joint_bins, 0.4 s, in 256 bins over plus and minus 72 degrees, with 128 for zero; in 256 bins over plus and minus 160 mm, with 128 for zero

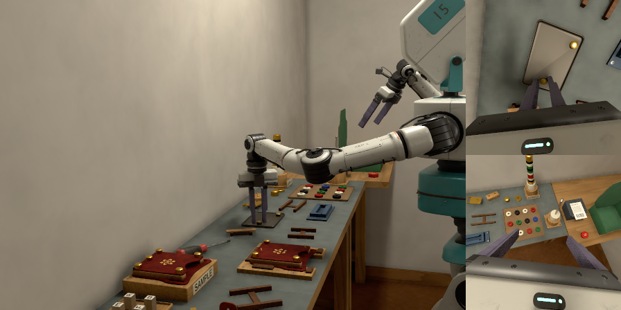R joints 77 64 -34 122 -102 111 49, 462 -330 1132, 57 -3 -82, -6 -100 0, 128. L joints 71 32 -61 61 -113 98 -22, 591 290 862, 0 -1 -100, -71 -71 1, 25. Torso joints 340. Base. Camera -331 1575 1338, 61 -77 -16, -79 -62 -4

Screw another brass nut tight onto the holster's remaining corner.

128 128 128 128 128 128 128 255 129 128 129 129 128 130 134 13 128 128 128 128
